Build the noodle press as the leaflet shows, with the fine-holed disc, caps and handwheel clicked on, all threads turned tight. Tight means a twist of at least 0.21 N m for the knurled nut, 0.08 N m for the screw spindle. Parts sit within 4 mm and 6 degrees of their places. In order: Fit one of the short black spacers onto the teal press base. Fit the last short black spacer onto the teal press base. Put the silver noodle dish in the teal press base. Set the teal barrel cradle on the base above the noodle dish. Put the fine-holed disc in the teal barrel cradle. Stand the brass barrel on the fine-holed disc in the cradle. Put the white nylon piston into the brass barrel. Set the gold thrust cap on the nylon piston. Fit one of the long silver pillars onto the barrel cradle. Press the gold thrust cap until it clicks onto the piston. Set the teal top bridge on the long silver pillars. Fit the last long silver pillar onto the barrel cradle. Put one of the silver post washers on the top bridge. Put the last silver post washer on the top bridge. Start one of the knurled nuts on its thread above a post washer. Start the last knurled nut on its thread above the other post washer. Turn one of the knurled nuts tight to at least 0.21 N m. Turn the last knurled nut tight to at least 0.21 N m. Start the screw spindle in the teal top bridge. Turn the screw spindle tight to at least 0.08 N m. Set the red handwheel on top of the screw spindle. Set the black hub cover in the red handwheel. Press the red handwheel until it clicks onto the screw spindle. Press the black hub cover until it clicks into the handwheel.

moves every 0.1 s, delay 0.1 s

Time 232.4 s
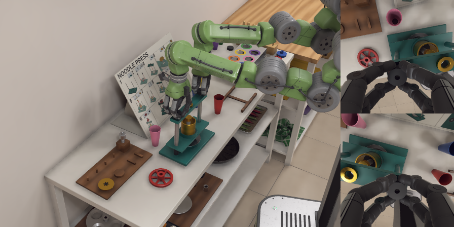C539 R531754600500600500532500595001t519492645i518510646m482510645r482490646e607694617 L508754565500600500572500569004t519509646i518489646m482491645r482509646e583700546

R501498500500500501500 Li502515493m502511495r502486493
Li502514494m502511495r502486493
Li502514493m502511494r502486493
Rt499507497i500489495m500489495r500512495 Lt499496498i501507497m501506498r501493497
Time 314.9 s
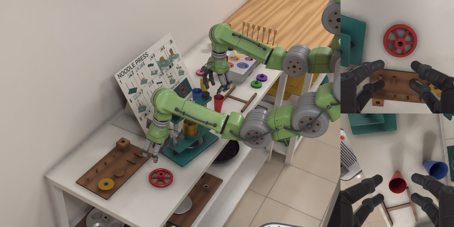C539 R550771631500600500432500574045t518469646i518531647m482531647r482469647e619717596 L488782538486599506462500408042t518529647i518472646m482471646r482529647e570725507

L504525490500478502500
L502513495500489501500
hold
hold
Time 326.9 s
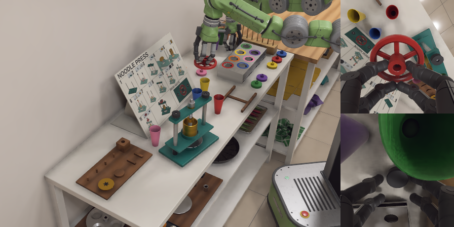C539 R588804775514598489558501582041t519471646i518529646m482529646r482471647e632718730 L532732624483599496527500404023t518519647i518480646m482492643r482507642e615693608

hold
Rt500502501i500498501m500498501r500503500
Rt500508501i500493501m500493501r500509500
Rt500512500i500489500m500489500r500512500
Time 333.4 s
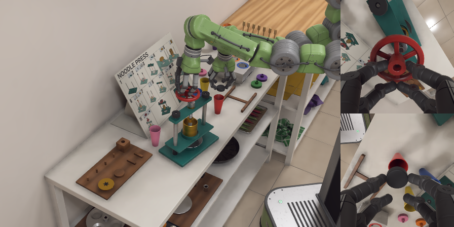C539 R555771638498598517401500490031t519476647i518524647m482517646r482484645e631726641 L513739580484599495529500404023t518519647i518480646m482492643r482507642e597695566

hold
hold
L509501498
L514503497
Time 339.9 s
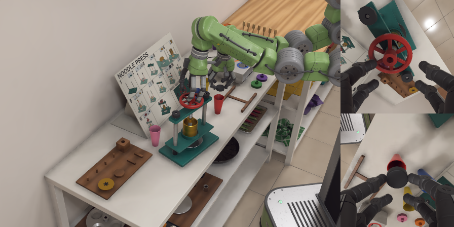C539 R554769636498599517401500490031t519476647i518524647m482517646r482484645e630725640 L521738575483598495529500404069t518542647i518458647m482460647r482540647e602702564

R478465464500504500500 L532495455i500502500m500501500r500499500
R476460460500504500500e480482489 L533498452500499499500t500498500i500502500e526511476
R476458458500506500500 L533501450i500502500
R476458456500509499500 L533505450499499500500t500499500m500501500r500499500
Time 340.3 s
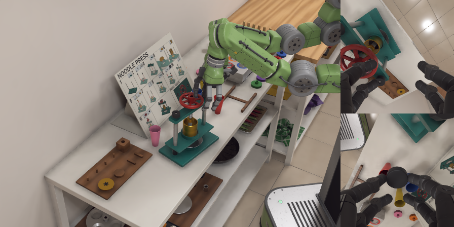C539 R544755622499599517400500495031t519476647i518524647m482517646r482484645e619715634 L533736557483598495530500405065t518540647i518460647m482460647r482540647e611708555

R477460455500511499500 L530508450t500499500i500501500
R476467453499516500500t500506498i500492498m500499499r500501500 L526509451499500500500t500499500i500501500m500501500r500499500
R473474452499520501500t500507498i500491497m500498499r500502499 L522509454500502499500t500499500i500502500m500502500r500499500
R473485455499522501500i500490497m500497499r500503499e463465472 L516507464t500499500
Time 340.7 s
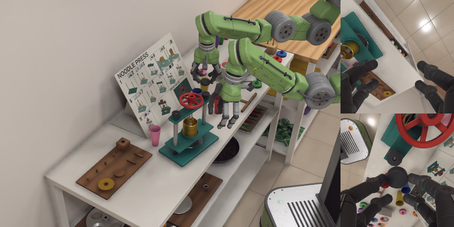C539 R534740602505598517401502515031t519477647i518524647m482517645r482484645e603696623 L544739536482598495530500405063t518539647i518461647m482461647r482539647e622714545

R475494462498520501500t500508498i500489497m500497499r500504499e467474476 L511505476i500501500m500501500r500499500
R484502476498514501500i500488497m500496499 L506503489
R492505489499507502500
R498505498499503502500
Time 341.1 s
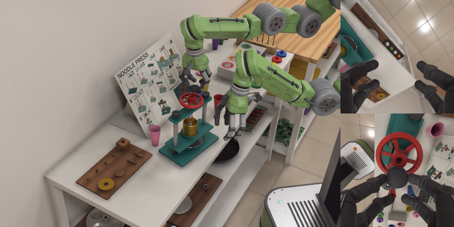C539 R525738588509598515408502539031t519477647i518524647m482513644r482488644e590683613 L548741527483598495529500404061t518539647i518462647m482462647r482539647e626717541

Rt500506499i500491498m500502501r500498501
Rt500504498i500493498m500505501r500495501 L502499501
Rt500505498r500496501
hold
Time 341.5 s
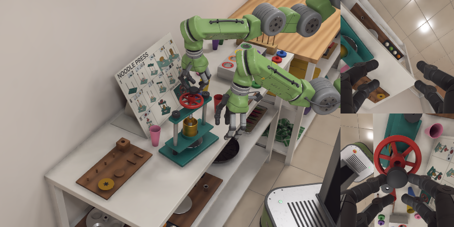C539 R525739588508599514408501540031t519476647i518524647m482515645r482485645e590683612 L548741527483598495529500404061t518538647i518462647m482462647r482539647e626716541

Rt500505499
R502500502 L500499502
R502500503
hold
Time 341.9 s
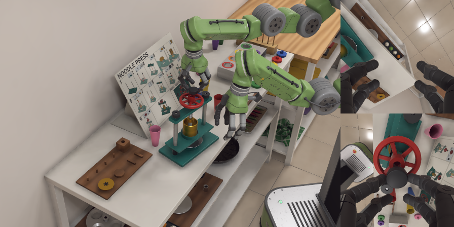C539 R524739588507599514408501540031t519476647i518524647m482517645r482484645e590684612 L548741527483598495529500404061t518538647i518462647m482462647r482538647e626716541

Re496502499 Le502491500
hold
hold
R499501494 L501499501
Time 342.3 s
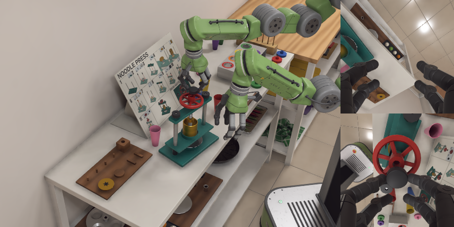C539 R524739588507599514408501540031t519476647i518524647m482517645r482484645e590684612 L548741528483598495529500404061t518538647i518462647m482462647r482538647e627714541

R495504487500500499500
R496505490
R500507496
R502508500
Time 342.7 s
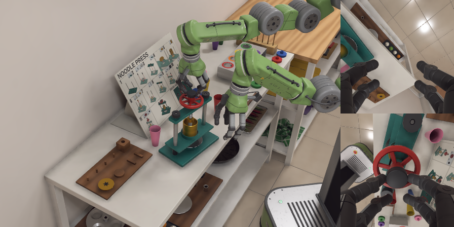C539 R522741584509599515408502540031t519476647i518524647m482517645r482484645e587681610 L548741528483598495529500404061t518538647i518462647m482462647r482538647e627714541

R503506501499500501500
R503503502
hold
hold
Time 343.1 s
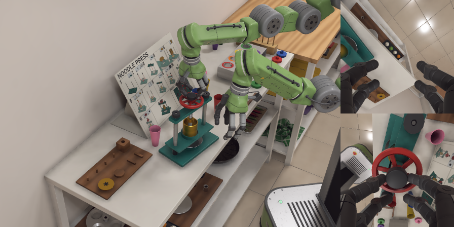C539 R523744584508599514408502540031t519476647i518524647m482517645r482484645e587683610 L548741528483598495529500404061t518538647i518462647m482462647r482538647e627714541

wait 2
Rt500504499i500495499
Rt500501500i500498500
Rt500499500i500501500
Rt500499500i500501500m500502500r500498500
Rt500498500i500502500m500503500r500497500
Rt500497500i500502500m500504500r500497500
Rt500495500i500505500m500507501r500492501
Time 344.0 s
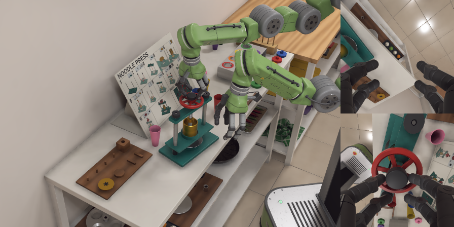C539 R523744584508599514408502540036t519474647i518526647m482519645r482482645e587684610 L548741528483598495529500404061t518538647i518462647m482462647r482538647e627714541

Rt500497500i500503500m500508501r500491501
Rt500499499r500492501
Rm500504501r500495501
R502498502r500497501
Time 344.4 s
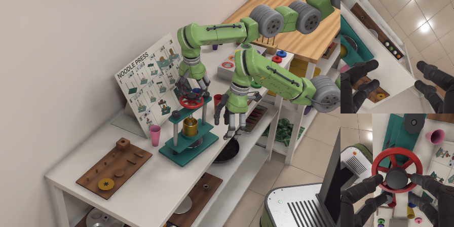C539 R523744584508599514408502540042t519470647i518529647m482527646r482474646e587684610 L548741528483598495529500404061t518538647i518462647m482462647r482538647e627714541

R502491502500499501500m500502501
R503485502501499502500m500501500e502497499
R503487501e501497499
Re499498499
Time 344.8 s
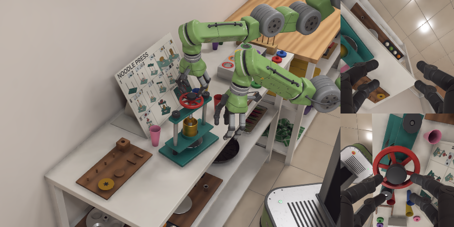C539 R523740584506599515408500539042t519471646i518529647m482529647r482472647e588683610 L548741528483598495529500404061t518538647i518462647m482462647r482538647e627714541

hold
hold
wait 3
R503498502
hold
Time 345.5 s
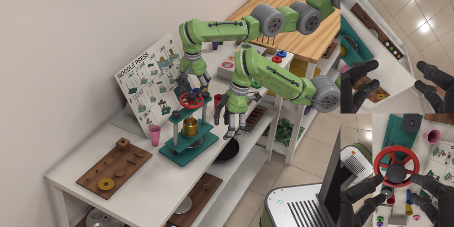C539 R523740584506599515408500539042t519471646i518529647m482529646r482472647e588683610 L548741528483598495529500404061t518538647i518462647m482462647r482538647e627714541

hold
hold
Rt500504500i500495500m500495500r500505500
hold
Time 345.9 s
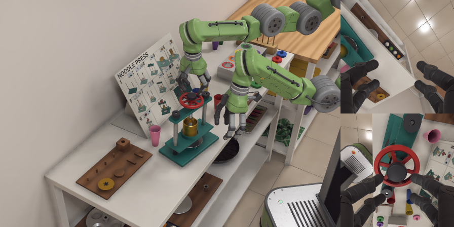C539 R523739584506599515408500539042t519471646i518529647m482529646r482472647e588683610 L548741528483598495529500404061t518538647i518462647m482462647r482538647e627714541

Rt500504500i500495500r500505500
Rt500504500i500495500m500495500r500505500
Rt500504500i500495500m500495500r500505500
Rt500504500i500495500r500505500
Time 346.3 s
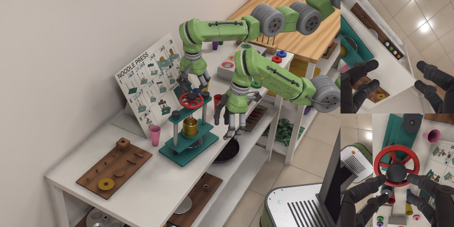C539 R523739584506599515408500539030t519476646i518522647m482522646r482478647e588683610 L548741528483598495529500404061t518538647i518462647m482462647r482538647e627714541

Rt500504500i500494500m500495500r500505500
Rt500504500i500494500m500495500r500505500
Rt500504500i500494500r500505500
Rt500504500i500494500m500495500r500505500
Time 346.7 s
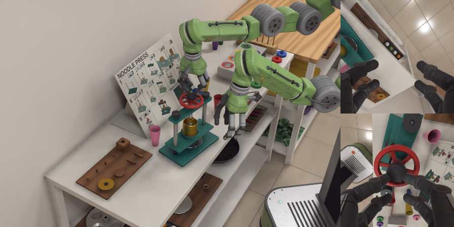C539 R523739584506599515408500539018t519481646i518516647m482517646r482484647e588683610 L548741528483598495529500404061t518538647i518462647m482462647r482538647e627714541

Rt500504500i500494500m500495500r500506500
Rt500504500i500494500m500495500r500506500
Rt500504500i500494500m500495500r500506500
R502500501t500504500i500494499m500495500r500506499
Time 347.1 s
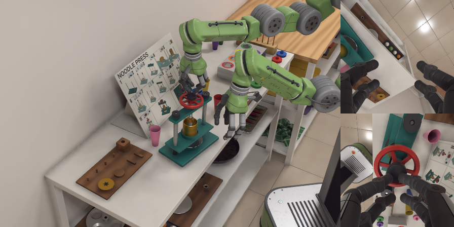C539 R523739584506599515408500539006t519486646i518509647m482511647r482490647e588683610 L548741528483598495529500404061t518538647i518462647m482462647r482538647e627714541

R502502501t500504500m500495500
R502505501t500504500i500498500m500495500r500503500
R503507501t500504500
R503508501t500505500
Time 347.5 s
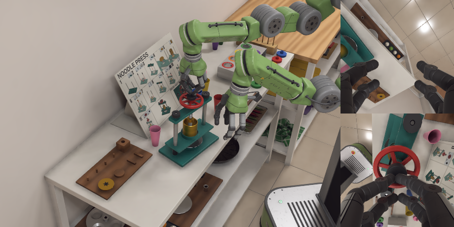C539 R523740584506599515408500539000t518490647i518505647m482507647r482494647e588683610 L548741528483598495529500404061t518538647i518462647m482462647r482538647e627714541

R502511502t500505500
R502513502t500508496i500487494m500486493r500514493
R501516502t500523486i500467478m500465477r500534477
R501518502t500534475i500453459m500452458r500547458
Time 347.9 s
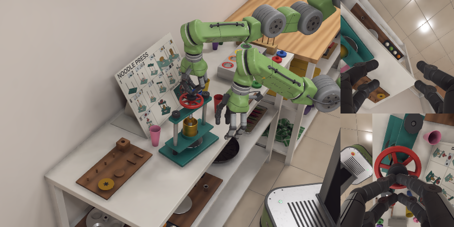C539 R523741584505599514408499539000t518493646i518504646m482506647r482495647e588684610 L549741528483598495529500404061t518538647i518462647m482462647r482538647e627714541

R500520503t501537472i500453454m500450452r500549452
R500522503t501536473i500453455
R500522503m500452453
R500522503t501535474
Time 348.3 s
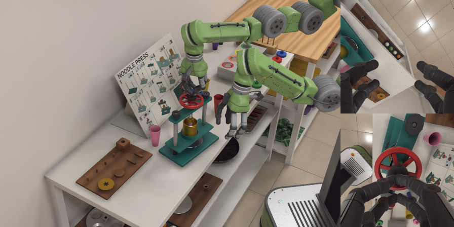C539 R523741584504599512408499539000t518494644i518503645m482504646r482495646e588685610 L549740528483598495529500404061t518538647i518462647m482462647r482538647e626714541

hold
hold
R500510503t501531479i500458464m500456461r500545461
R501498503t501508494i500484488m500481486r500519486
R502487502503496498500t501479502i500521502m500519500r500482500e503492498
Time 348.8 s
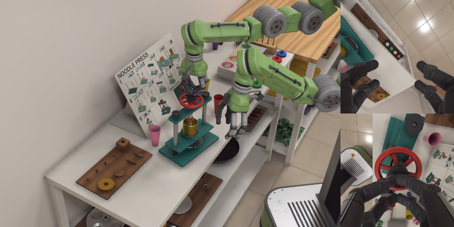C539 R523741584505599512408500539000t518494644i518503645m482504646r482495646e588685610 L549741528483598495529500404061t518538647i518462647m482462647r482538647e626714541

R506478499501490500500t500469502i500535502m500534501r500467501e505495497
R516474496500477501500i500534503m500532502r500468502e512503497
R526478494500465500500e519512497
R532487491501456500500e524519497
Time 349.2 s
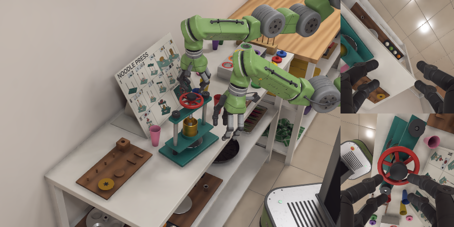C539 R524735583503599515403500523047t518466647i518529647m482530647r482470647e591684610 L547741527483598495529500404061t518538647i518462647m482462647r482538647e627714541

R534495488501452500500i500503500e530517499 Le497501500
R536504486501450499500e534518502 Le497502500
R536510486501450499500e535518505 Le497502500
R534513488501452499500e531521507
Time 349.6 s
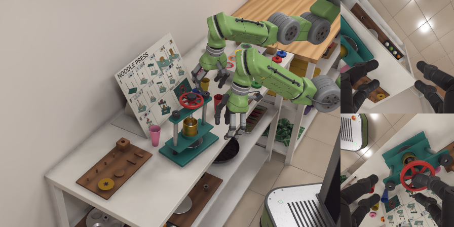C539 R538732578493599514409499458059t518462647i518537647m482538647r482462647e605692610 L548741528483598495529500404061t518538647i518462647m482462647r482538647e627714541

R530512490500456499500e526521507
R522510493500466499500
R514507496500476500500
R506503499500487500500
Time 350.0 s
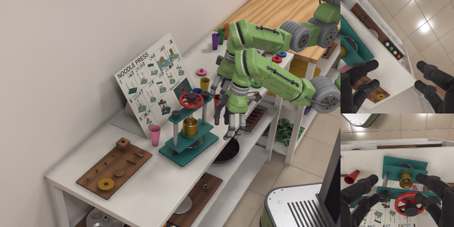C539 R549737573486599508450500413059t518462647i518538647m482538647r482462647e616701613 L548741528483598495529500404061t518538647i518462647m482462647r482538647e626715541

R502502500
hold
R501500501
hold
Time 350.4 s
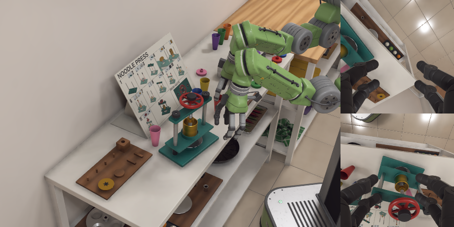C539 R550738572485599506461500408059t518462647i518538647m482538647r482462647e618703613 L548741528483598495529500404061t518538647i518462647m482462647r482538647e626715541

hold
hold
hold
hold
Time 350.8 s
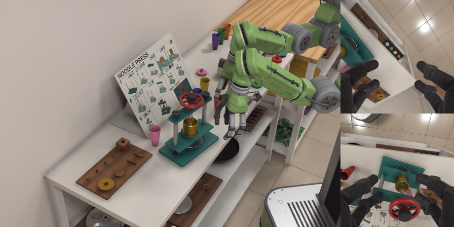C539 R551738573485599506461500408059t518462647i518538647m482538647r482462647e618703613 L548741528483598495529500404061t518538647i518462647m482462647r482538647e626715541

hold
hold
hold
hold
